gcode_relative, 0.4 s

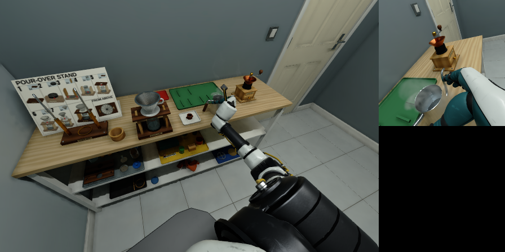R 532 -617 128, 83 -17 -53, -19 -98 0, 96, tips 15 -12 123, 21 105 125, 4 106 126, -13 107 122, -28 104 103. Base. Head -35 44. Camera 82 -52 630, 56 -41 -73, -57 -82 2

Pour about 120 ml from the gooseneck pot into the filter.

G91 G1 X0.3 Y-9.7 Z-5.1 A0.2 B-1.3 C-2.0 S96.0
